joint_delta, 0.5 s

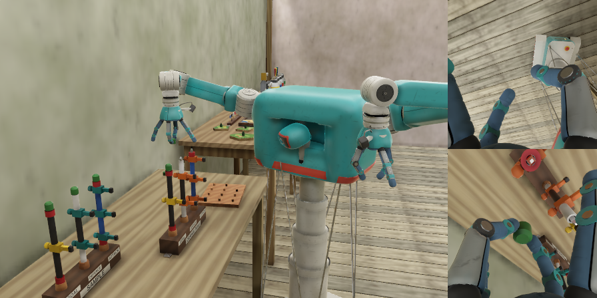R joints 80 91 -60 117 108 -96 18, 379 -375 347, 0 0 -100, 89 46 0, 16, tips 0 -14 123, 82 0 120, 0 15 123, -76 0 122. L joints 92 89 -71 114 -69 95 5, 389 360 367, 1 0 -100, 75 -66 0, 30, tips 0 22 123, 96 0 109, 0 -22 123, -96 0 108. Torso joints 430. Base. Camera 1383 698 728, -74 -61 -28, -63 77 -2

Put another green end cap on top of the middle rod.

R547352492452477475640485t500509495i500500500m500487493r500500500 L500500500500501501500501t500500500i500500500m500500500r500500500 B500500500
